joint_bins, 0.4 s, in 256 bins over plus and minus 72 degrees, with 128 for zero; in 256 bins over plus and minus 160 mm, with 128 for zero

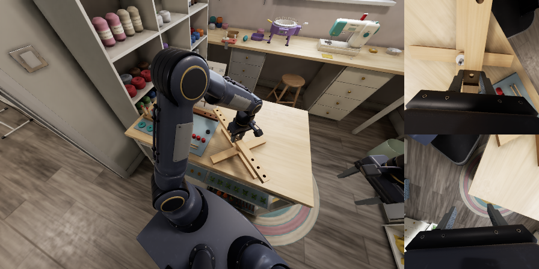R joints -17 8 -15 99 -19 74 57, 406 -260 232, 0 0 -100, 75 66 1, 70. L joints -29 28 -19 104 -13 55 82, 439 139 121, -1 0 -100, -87 49 1, 36. Torso joints 469. Base. Head 37 54. Camera 31 44 673, 47 36 -81, 61 -80 0

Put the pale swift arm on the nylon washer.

128 128 128 128 128 128 128 162 127 131 129 124 129 129 129 0 128 128 128 128 128 128
